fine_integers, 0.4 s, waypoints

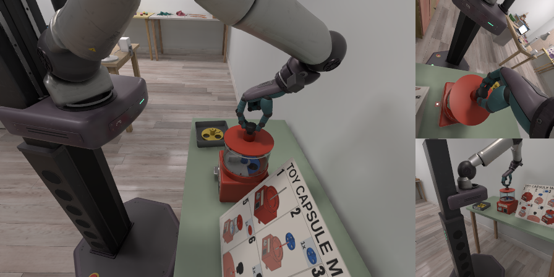R 481 96 982, 0 -1 -100, -96 28 0, 23, tips 16 27 124, 24 65 125, 6 65 125, -10 43 56, -22 42 51. Base. Camera 454 -388 1293, -15 77 -61, 98 22 3
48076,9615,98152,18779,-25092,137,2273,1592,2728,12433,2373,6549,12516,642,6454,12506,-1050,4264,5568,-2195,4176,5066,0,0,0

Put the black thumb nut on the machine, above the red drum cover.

48209,9461,98148,4260,-31074,69,822,2093,5360,11525,2134,4999,12005,569,5432,12098,-1073,4289,5538,-2120,4093,5111,-23,17,-2
